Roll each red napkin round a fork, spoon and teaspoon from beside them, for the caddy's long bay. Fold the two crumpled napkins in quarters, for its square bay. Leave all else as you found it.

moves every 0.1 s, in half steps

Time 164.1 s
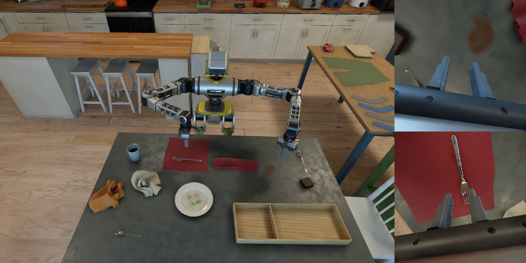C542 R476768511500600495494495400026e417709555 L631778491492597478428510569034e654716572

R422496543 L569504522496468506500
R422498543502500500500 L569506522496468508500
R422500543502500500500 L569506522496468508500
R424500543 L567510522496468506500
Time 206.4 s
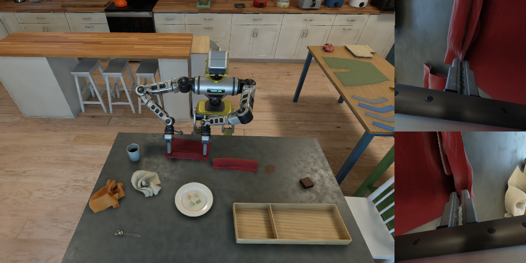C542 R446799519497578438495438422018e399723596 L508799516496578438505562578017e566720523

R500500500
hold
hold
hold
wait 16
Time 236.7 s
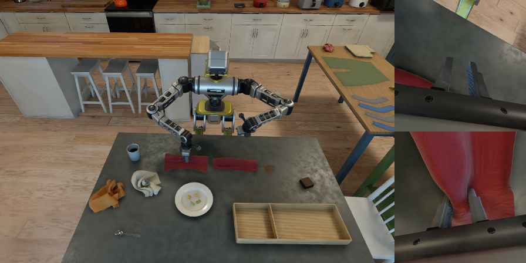C542 R478802506500600500489500401026e423732551 L568763527494587550598496519026e632716540

hold
R500500500500500500497
hold
R500500500500500500497
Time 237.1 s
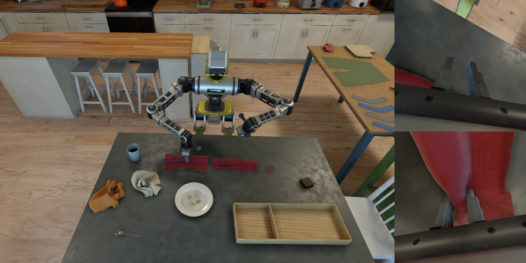C542 R478802506500600500488500401020e423732551 L568763527494587550598496519026e632716540

hold
R500502500500500500497
hold
R500500500500500500497
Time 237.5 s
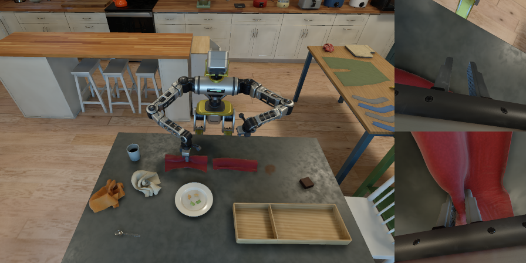C542 R478802506500600500488500401015e423732551 L568763527494587550598496519026e632716540

hold
R500500500500500500497
hold
R500502500500500500497
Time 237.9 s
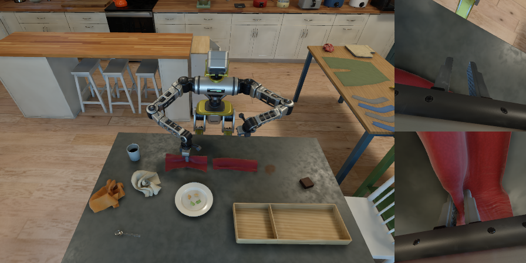C542 R478802506500600500488500401013e423732551 L568763527494587550598496519026e632716540

hold
hold
hold
R500492500500500500496
R500482500
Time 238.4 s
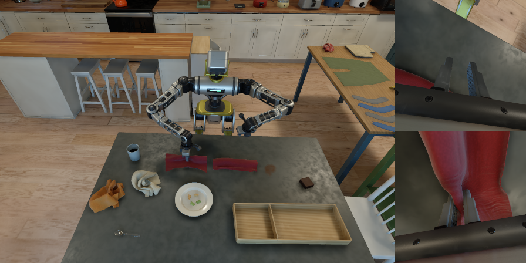C542 R478801506500600500489500401011e423732551 L568763527494587550598496519026e632716540

R500472502
R502464504 L500500500
R500460504502500500497
R500460506
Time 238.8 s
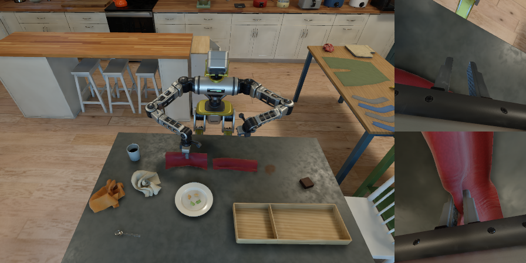C542 R478794507500600500489500401011e422729551 L568763527494587550598496519026e632716540

R502460508500500502497
R505462510
R503462510
R503464512
